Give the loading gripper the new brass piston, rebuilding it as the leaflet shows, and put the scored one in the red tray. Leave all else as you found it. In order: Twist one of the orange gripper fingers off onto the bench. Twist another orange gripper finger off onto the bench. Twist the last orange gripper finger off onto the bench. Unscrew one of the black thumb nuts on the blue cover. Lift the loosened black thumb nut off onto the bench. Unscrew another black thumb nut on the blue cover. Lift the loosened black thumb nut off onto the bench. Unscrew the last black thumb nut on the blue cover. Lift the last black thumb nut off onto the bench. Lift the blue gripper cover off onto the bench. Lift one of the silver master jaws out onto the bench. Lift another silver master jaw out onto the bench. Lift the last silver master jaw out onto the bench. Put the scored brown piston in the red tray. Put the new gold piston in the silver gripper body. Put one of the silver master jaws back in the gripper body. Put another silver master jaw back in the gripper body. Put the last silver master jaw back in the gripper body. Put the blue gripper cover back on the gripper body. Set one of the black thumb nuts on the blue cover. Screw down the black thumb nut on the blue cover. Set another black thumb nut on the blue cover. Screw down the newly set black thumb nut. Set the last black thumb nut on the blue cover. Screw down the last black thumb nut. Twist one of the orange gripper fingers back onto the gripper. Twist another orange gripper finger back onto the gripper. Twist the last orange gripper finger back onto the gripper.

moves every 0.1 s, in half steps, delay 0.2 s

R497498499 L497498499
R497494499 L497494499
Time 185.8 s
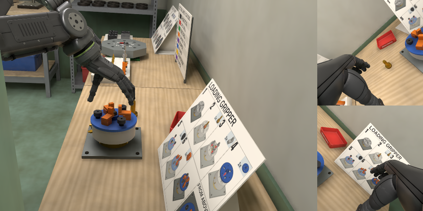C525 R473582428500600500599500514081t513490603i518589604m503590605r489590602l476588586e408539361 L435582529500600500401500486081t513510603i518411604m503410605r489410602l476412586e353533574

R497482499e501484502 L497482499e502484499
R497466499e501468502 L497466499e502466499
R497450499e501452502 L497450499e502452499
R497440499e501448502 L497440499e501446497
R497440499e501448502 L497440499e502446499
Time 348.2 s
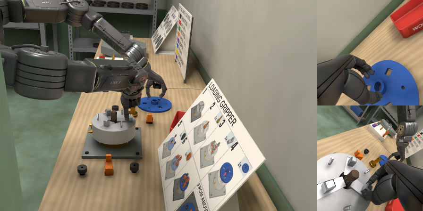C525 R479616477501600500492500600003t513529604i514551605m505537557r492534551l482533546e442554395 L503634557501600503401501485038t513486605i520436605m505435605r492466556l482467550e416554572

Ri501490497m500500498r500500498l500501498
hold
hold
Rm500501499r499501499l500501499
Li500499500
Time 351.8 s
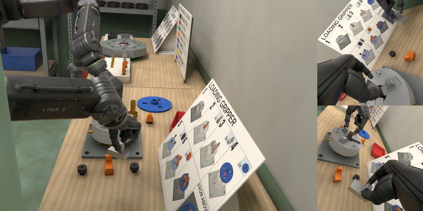C525 R481614415496600506550497586003t513529604i513551605m505538553r491536547l482535543e414550353 L465610469501600501409500541015t513480604i513442605m505463563r492466556l482467550e430541549

R496590502
R497566504
R497542504499502498500
R499524503t500506498i501494498
Rt500501500i500499500
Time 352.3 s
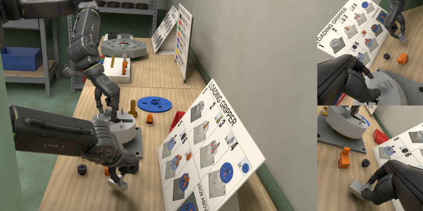C525 R481635415496600507557497582003t513529604i513551605m505538553r491536547l482535543e416558356 L465611467500600500410500543015t513480604i513442605m505463563r492466556l482467550e431542548

Rt500499500i500501500
R496498502t500499500i500502500
Rt500498500i500502500
Rt500498500i500503500
Rt500494500i499505500m500500502r500499502l500500501
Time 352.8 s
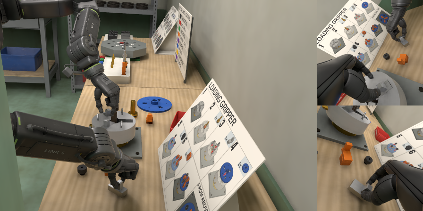C525 R481637415497600506558497582006t512526604i513553605m505538553r491536547l482535543e416558356 L464611467500600500410500543015t513480604i513442605m505463563r492466556l482467550e431542548

Rm500499505r500498505l501498504
Rm500499504r500500504l500499503
Ri500502500m500498504r500500503l500498504
Rm500499503r500500502l500499503
Rm500499503l501499503
R498498505m500500502r500500502 L497500504
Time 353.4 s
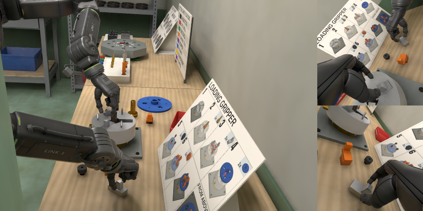C525 R481637415497600506558497582014t512521604i512558605m506536558r491535551l482533547e416558356 L464611467500600500410500543015t513480604i513442605m505463563r492466556l482467550e431542548

R497498506m500500502 L498500505
Rr500500502l500500501
hold
Rm500501501
Rr500500501
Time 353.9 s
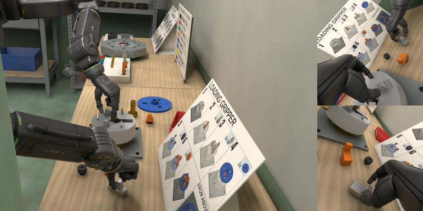C525 R481637415497600506558497582014t512521604i513559605m506535561r492534555l482533550e417558356 L465611467500600500410500543015t513480604i513442605m505463563r492466556l482467550e431542548

R498496501 L498500501
R498484501 L498520501
R498470501 L496540502t500497500i500501500
R497460504 L496548502t500492500i500507500
R499456503 L496540502t500497500i500504500
R496468502 L498524501t500494499i500506499m500500499r500500499l500500499
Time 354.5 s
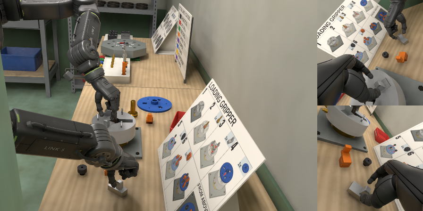C525 R481634415497600506558497582015t512521604i513559605m506536562r492534555l482533550e416557356 L465616467500600500410500543013t513479604i513443605m505463563r492466556l482467550e431544548

Lt500497500i500502500m499500500r500501500
R496494502 Lt500496500i500504500
Lt500502500
Lt500499499i500501499
Lt501494498i501505498m501500499r500499499
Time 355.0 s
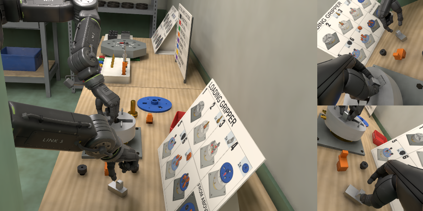C525 R481630415497600506558497582015t512521604i513559605m506536562r492534555l482533550e415555354 L465620467500600500410500543005t513474605i513449605m505464562r492467556l482467550e431548547

Lt501489497i501509497m501500497r500500497l500500498
L497498504t501488497i502510497l501500498
L497488504m500500497
L497478504m500500497r500500498l501499498
L498462501r500500498l500500498
L497454499i501510496m500500497r500500498e497466504
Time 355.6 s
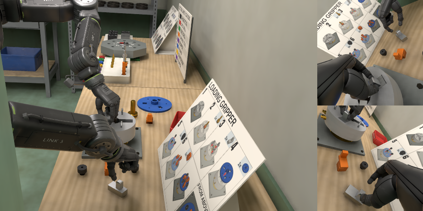C525 R481630415497600506558497582015t512521604i513559605m506536562r492534555l482533550e415555354 L465619467500600500410500543003t513472604i514450605m506463559r492467553l483467547e431547548

L496460500r500500498l500500498
hold
Lm500500498r500500498l500499498
L499496503
hold
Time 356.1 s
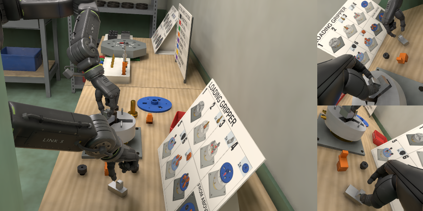C525 R481630415497600506558497582015t512521604i513559605m506536562r492534555l482533550e415555354 L464612467500600500410500543003t513472604i514450605m506463555r492467550l482466544e431543548

R497496504e510492506 L498494501m500499498r500499499l500499499
R493480517500504500500e510482506 L496470502
R488460538498508501500 L496438502
R480450569497512499500 L496404509502500499500
R472452598497514499500 L494382514i501510497r499499499e479428516
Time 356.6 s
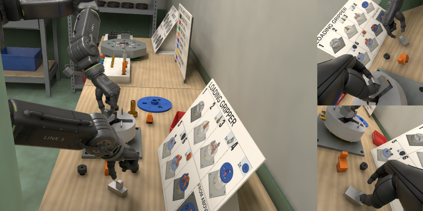C525 R480627417496600506559497581015t512521604i513559605m506536562r492534555l482533550e416552355 L465608467500600500410500543003t513472604i514450605m506462553r492466548l482465543e430540549

R467456617497514499500 L490374528e467422528
R466458624497514499500 L485374544502500499500
R466460624497516499500 L477390568
R466460624497516499500 L470410590502500499500
R466460624499516498500 L464440612
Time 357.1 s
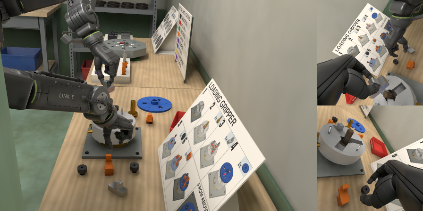C525 R474618440497600504567499574015t512521604i513559605m506536562r492534555l482533550e424545363 L463583474501600501410500543003t513472604i513450605m506462553r491465547l482465543e423525557

R467458626498516496500 L460466622503500501500e413502602
R467460626498516496500 L459492628503498501500e406518601
R466460624497516499500 L459512628e401534595
R467466621497516499500e550488612 L460528627503500501500e396550591
R467476617499516498500e543490615 L461540624503500501500e392560582
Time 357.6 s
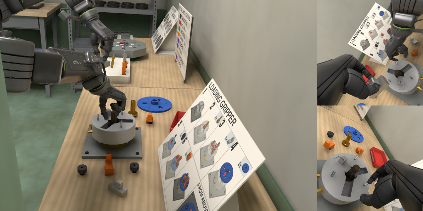C525 R468610467499600502575500566015t512521604i513559605m506536562r492534555l482533550e436544380 L455576499502600502409501542003t513472604i513450605m506462553r491465547l482465543e404526578

R473502591499516498500 L461554620504500500500e391564568
R481528558499514498500 L462566613
R490530523 L466578599
R494520505 L470588588
R498506496 L473600573504500500500
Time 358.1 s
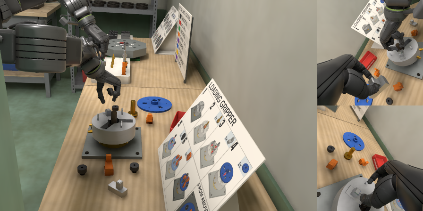C525 R463610485500600500582500557015t512521604i513559605m506536562r492534555l482533550e443544397 L448587523502600503409501542003t513472604i513450605m506462553r491465547l482465543e385537592

L476610562
L482620548
L487626536
L491626521502500499500
L494622510
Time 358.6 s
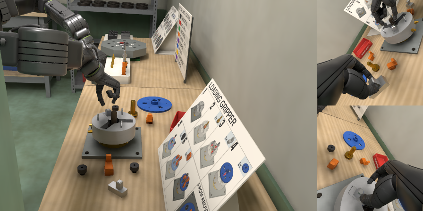C525 R463611486500600500582500557015t512521604i513559605m506536562r492534555l482533550e443546399 L444613539502600505409500542003t513472604i513450605m506462553r491465547l482465543e369550596

L494604501
L496582497
L496556497
L498538496t500492497i501508497r500499500
Lt500497499i500503499
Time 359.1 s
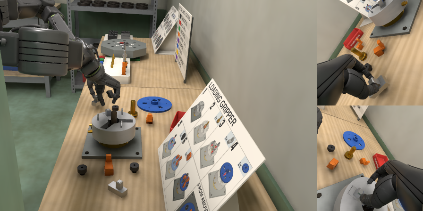C525 R463611485500600500582500557015t512521604i513559605m506536562r492534555l482533550e443546399 L443635540503600505410500543003t513472604i513450605m506462553r491465547l482465543e375554595

Lt500501500i500499500r500501500
Lr500501500
Lt501502500i500498500
Lt501502500i500498500
Lt500505500i499495500m500500501r500500501l500500501
Lt500505500i500494500m500501504r500500503l500502502
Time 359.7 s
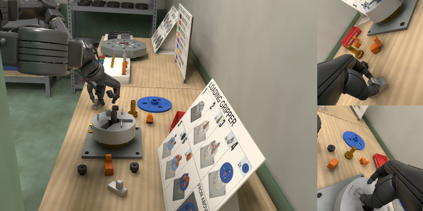C525 R463611485500600500582500557015t512521604i513559605m506536562r492534555l482533550e443546399 L443638540503600505409500543006t513474604i513448605m506462553r491466547l482465543e376555595

Lm500501503l501502503
Lm500501506r500500505l500501503
Lt500501500i500499500m500500505
Lm500500505r500500504l500500501
R498500496 L498498496m500500503r500500502l500500501
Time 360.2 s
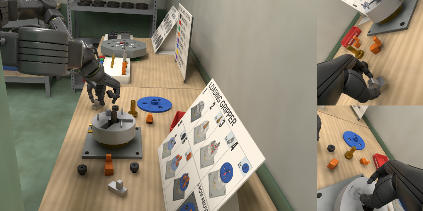C525 R463611485500600500582500557015t512521604i513559605m506536562r492534555l482533550e443546399 L443638540503600505410500543014t513479604i513442605m506464558r492466552l482467546e376555595

R499500494 Lr500500502l500500501
L499498494l500500501
Ll500500501
L498498496l501500501
Lm499500501l501500501
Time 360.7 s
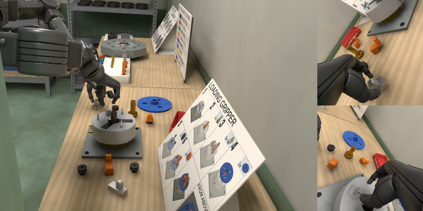C525 R463611485500600500582500557015t512521604i513559605m506536562r492534555l482533550e443546398 L443638540503600505410500543014t513480604i513442605m506464562r492466555l481467548e377555595

hold
R499506498 L499492498m500500501l500500501
R499528498 L499480498
R498544496t500504500i500496500 L499466498
R498546496t500509500i500491500 L496458497
R496534497t500502500i500498500 L496460497
Rt501507498i501494498m500500499r500500499l500500499 L496474497
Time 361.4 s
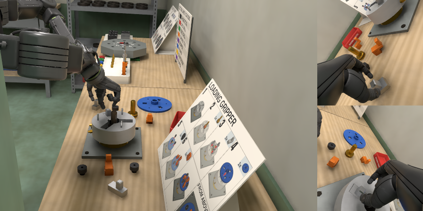C525 R463616485500600500582500557012t512522604i513557605m506536562r492534555l482533550e443550399 L443634540503600505409500543014t513480604i513441605m506464563r492466555l482467549e374554595

Rt500502500i500497500m500500501r500499500l501500500
R499500498i500497501 L499496498
Rt500497501i500502501r500500501
Rt501503499i501497498m500500499r500500499l500500499
Rt501507497i501493496m500500497r500500498l500500498
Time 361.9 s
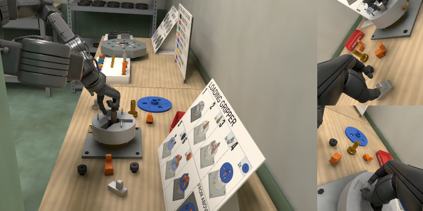C525 R463620485500600500582500557005t513527604i513552606m506536563r492533555l483533550e443552399 L443630540503600505410500543014t513480604i513441605m506464563r492466555l482467549e373553595

Rt501514496i502488496
R498494496t501512497m500500497r500500497l501500498
R497484499m500500497l501500498
R497472499r500500498
R497458499m500500497r500500498l500500498e500468500
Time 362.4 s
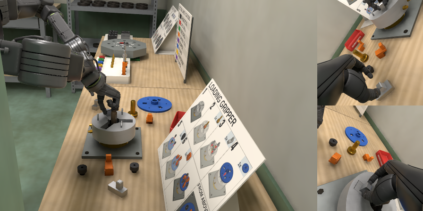C525 R463620485500600500582500557002t513529604i514551605m506536559r492533553l483533548e443552399 L443630540503600505410500543014t513480604i513441605m506464563r492466555l482467549e373553595

R499456498r500500498l500500498
R499466498
Rm500500498r500500498l500501498
hold
hold
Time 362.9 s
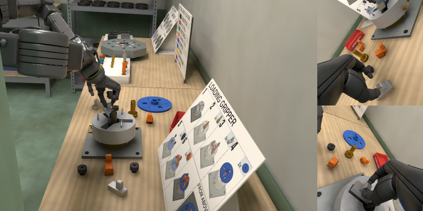C525 R463612485500600500582500557002t513529604i514551605m506537556r492533550l482533545e443546398 L443630540503600505409500542014t513480604i513441605m506464563r492466555l482467549e373553595

Rm500501498r500501499l500501499
Lt500503501i500497501m500500502
Lt500511502i500488502m499498514
Lt500521501i501478501m498482533
Rr500501499l500501500 Lt500526499i504477499m498460539
Lt500521497i504482497m500450527
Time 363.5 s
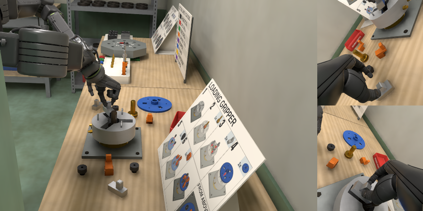C525 R463612485500600500582500557003t513529604i514551605m506538553r492534548l482534543e443546398 L443630540503600505409500543020t513483605i513437606m505464566r492466555l482467549e373553595

Li506489498m502462511
Lm502480501
R496496497r499501499
Lt500497501i501502501m500501500
R496476497499500498500 L503484485498500496500t500489501i500510501m500508500
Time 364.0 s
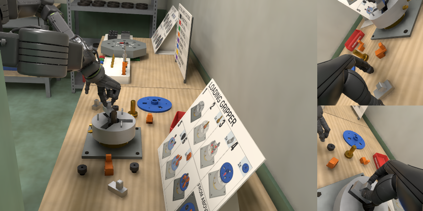C525 R463612485500600500582500557003t513529604i514551605m506538553r492535547l482535543e443546398 L443630540503600505409500543081t513510603i519411604m505413606r492466555l482467549e373553595

R498446496 L512464467496500493500t500484501i500515501m500512500
R499410494 L525454435494500489500m500511500
R496384488 L534454405492500489500t500489500i500510500m500512500
R494374476e481424472 L542460386491500487500t500488500i500512500m500512500e601504472
R493372461497502499500e472424460 L544462377491502487500t500493500i500512500m500512500e608504461
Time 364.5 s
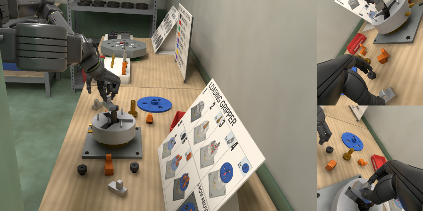C525 R463605485501600500582500557003t513529604i514551605m506538553r491536547l482535543e443542397 L445626535506600504410504542060t513496604i520425605m505422605r492466555l482467549e375552595

R489386436e463436438 L546462377490502485500t500494500i500504500m500507500e610506451
R486402413e454454416 L546462377490502485500t500496500i500504500m500505500e604508443
R481432390499500498500e445474396 L546462377488500486500m500504500e605510438
R480460375e435494385 L546462377488500486500t500500499i500502500m500501500
R479488369 L546464377488502486500t500495499i500504499m500504499r500500499
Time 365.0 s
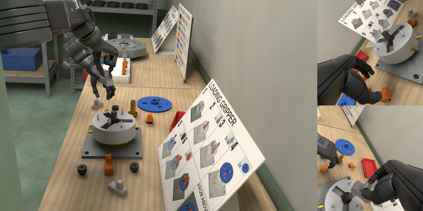C525 R462579473502600499583499556003t513529604i514551605m506538553r491536547l482535543e434527382 L457617507516599496411516542035t513484605i520437606m505437605r492466555l482467549e402554584

R479508366497500499500 L547464378490502485500t500501500i500501500m500501500r500501500
R480524368 L541468393491502487500t500496500i500503499m500503499r500500499
R480536371 L533472413492500489500t500501500i500499500m500499500r500500501e556508434
R479550378 L519482445
R480562384 L508490473
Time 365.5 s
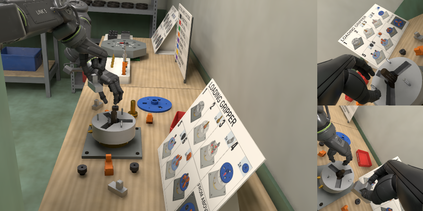C525 R458577448503600499583498556003t513529604i514551605m506538553r491536547l482535543e420531361 L466610484525596489413527542030t513482604i520440605m505440605r492466555l482467549e417556570

R481576395497500499500 L501496493
R484588405
R484600418
R487610432497500499500
R490618447497502499500
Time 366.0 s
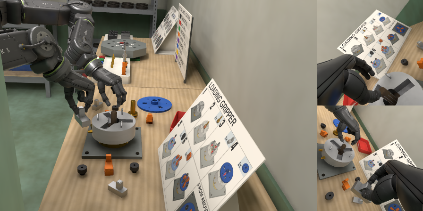C525 R454594421504600498583498556003t513529604i514551605m506538553r491536547l482535543e395546343 L469608476527595487414530541031t513483604i520439605m505439605r492466556l482467550e422556565

R491624462
R494624476
R494624489499500498500e530520509
R496608497
R496586502
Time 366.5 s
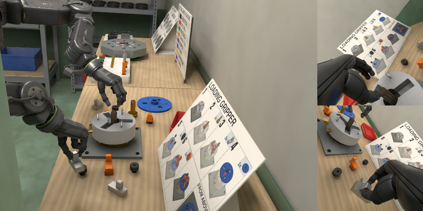C525 R453617411504600497583499556003t513529604i514551605m506538553r491536547l482535543e390552341 L469608476527595487414530541031t513483604i520439605m505439605r492466556l482467550e422556565

R496560502499500498500
R496540502t502510497i501490497
R496520502t500504499i500496499
Rt500499500i500501500
hold
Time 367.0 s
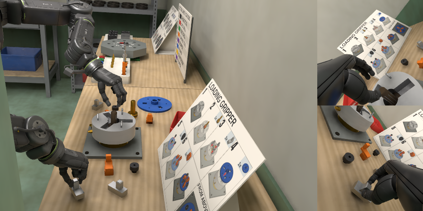C525 R453636411505600497583498556003t513529604i514551605m506538553r491536547l482535543e396556344 L469608476527595487414530541031t513483604i520439605m505439605r492466556l482467550e422557565

Rt500498500i500502500
Rt500498500i500502500
Rt500496500i500504500
Rt500494500i500504500m500499504r500500503l500498502
Ri500504500m500499506r500499503l500499502
Rm500499506r500498506l500498504
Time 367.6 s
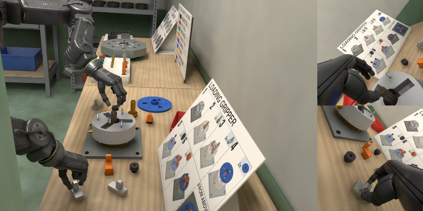C525 R453637411505600497583498556010t513524604i513556605m506537554r491536547l482535543e397556344 L469608476527595487414530541031t513483604i520439605m505439605r492466556l482467550e422557565

Ri499502500m499500505r500499503
Rm499500504l500500501
R499498503r500500502l501500501
R498498505l501500501 L497500504
hold
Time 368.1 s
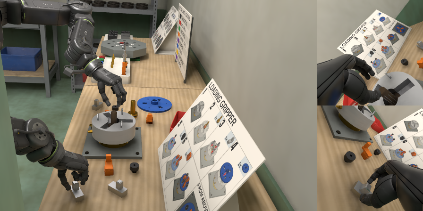C525 R453637411505600497583498556015t513520604i513559605m505536562r491534552l481533547e397556344 L469608476527595487414530541031t513483604i520439605m505439605r492466556l482467550e422557565

Rr500500502l500500501
Rl500500501 L497498504
Rl500500501
Rl500500501
R498494501 L498504501
R498482501l501500501 L496520502
R498468501 L496536502499502498500
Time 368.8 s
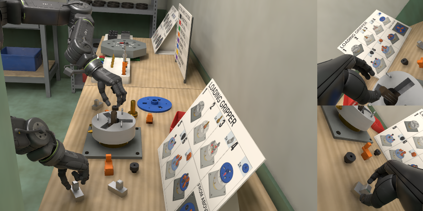C525 R453637411505600497583498556015t513520604i513559605m505536562r491534555l482533549e397556344 L469608477527595487414530541031t513483604i520439605m505439605r492466556l482467550e421557565

R496458502 L496544502
R496460502 L497544504t500497500i500503500m500503500
R496472502 L498534501500500500500t500492500i500509500m500509500
L498524501t500489500i500511500m500511500
L498512501t500490500i500507500m500507500
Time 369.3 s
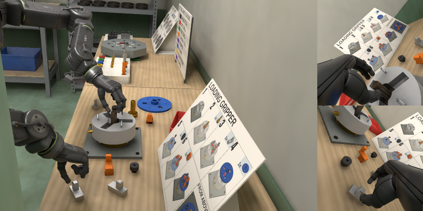C525 R453631411505600497583498556015t513520604i513559605m505536562r491534555l482533550e394554343 L469615477528595487414531541030t513482604i520440605m505439605r492466556l482467550e421562565

Lt500500501i500505500m500505500
Lt501495499i499503499m500503499r500500499
Lt502484494i498509497m500508496r500500497l500500498
L498502501t503473488i497513494m499512493
Ll501500498
Lt503473488i498515494m499514494r500500498l501499498
